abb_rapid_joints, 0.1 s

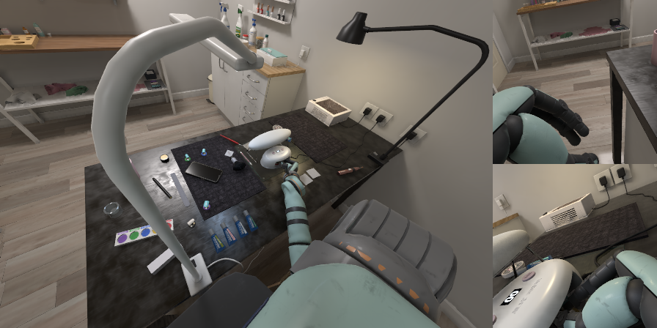R joints 2 0 43 102 -8 -28 106, 401 -585 25, 92 -19 -34, -21 -98 0, 0, tips 14 30 104, 14 45 106, 5 37 59. L joints 5 23 26 127 86 -103 57, 418 311 117, 10 -56 -82, -99 -17 0, 17, tips 13 -24 104, 20 -54 105, 6 -54 106. Torso joints 208. Base. Head -40 41. Camera 142 -55 578, 46 -49 -74, -64 -76 11
T_ROB_R: MoveAbsJ [2.1,0.2,43.4,102.5,-8.2,-28.2,106.2], vmax, fine, tool0;
T_ROB_R: g_MoveTo 0.0;
T_ROB_R: Set_thumb [13.5,29.5,104.4];
T_ROB_R: Set_index [13.6,44.9,106.0];
T_ROB_R: Set_middle [5.3,36.7,58.6];
T_ROB_L: MoveAbsJ [4.7,23.2,25.9,127.3,85.7,-102.5,56.6], vmax, fine, tool0;
T_ROB_L: g_MoveTo 17.2;
T_ROB_L: Set_thumb [12.6,-24.4,104.1];
T_ROB_L: Set_index [19.6,-54.0,105.0];
T_ROB_L: Set_middle [5.9,-54.3,105.7];
Set_torso [208.3];
Set_base [0.0,0.0,0.0];
Set_head [-40.5,40.7];

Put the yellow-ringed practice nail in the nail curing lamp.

T_ROB_R: MoveAbsJ [2.4,0.2,43.5,102.1,-8.6,-28.0,106.1], vmax, fine, tool0;
T_ROB_R: Set_thumb [14.5,33.7,103.3];
T_ROB_R: Set_index [14.6,41.3,104.8];
T_ROB_R: Set_middle [5.3,36.7,58.5];
T_ROB_L: g_MoveTo 17.4;
T_ROB_L: Set_thumb [12.6,-24.2,104.1];
T_ROB_L: Set_middle [5.9,-55.0,105.1];
Set_head [-40.3,40.7];
